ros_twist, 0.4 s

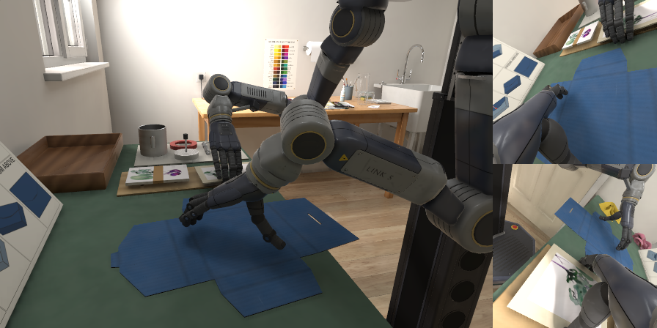R 398 -188 10, 4 0 -100, -15 99 -1, 96, tips 15 -24 116, 21 115 120, 4 115 121, -12 114 117, -28 112 97. L 418 118 14, 1 0 -100, -79 61 -1, 96, tips 15 36 106, 21 -129 107, 4 -130 108, -13 -131 104, -30 -124 85. Base. Camera 476 591 317, -15 -93 -33, -99 15 2

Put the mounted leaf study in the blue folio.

right_twist: {linear: {x: 0.000, y: 0.000, z: 0.000}, angular: {x: 0.00, y: 0.00, z: 0.00}}
right_gripper: {position: 0.096}
right_thumb: {thumb_x: -0.001, thumb_y: -0.020, thumb_z: -0.011}
right_index: {index_x: 0.000, index_y: 0.008, index_z: -0.006}
right_middle: {middle_x: 0.000, middle_y: -0.027, middle_z: 0.003}
right_ring: {ring_x: 0.000, ring_y: 0.012, ring_z: -0.004}
right_little: {little_x: 0.002, little_y: -0.024, little_z: 0.013}
left_twist: {linear: {x: -0.001, y: 0.001, z: 0.000}, angular: {x: 0.00, y: 0.00, z: 0.00}}
left_gripper: {position: 0.096}
left_thumb: {thumb_x: 0.000, thumb_y: 0.000, thumb_z: 0.000}
left_index: {index_x: 0.000, index_y: 0.000, index_z: 0.000}
left_middle: {middle_x: 0.000, middle_y: 0.000, middle_z: 0.000}
left_ring: {ring_x: 0.000, ring_y: 0.000, ring_z: 0.000}
left_little: {little_x: 0.000, little_y: 0.000, little_z: 0.000}
cmd_vel: {linear: {x: 0.000, y: 0.000}, angular: {z: 0.000}}
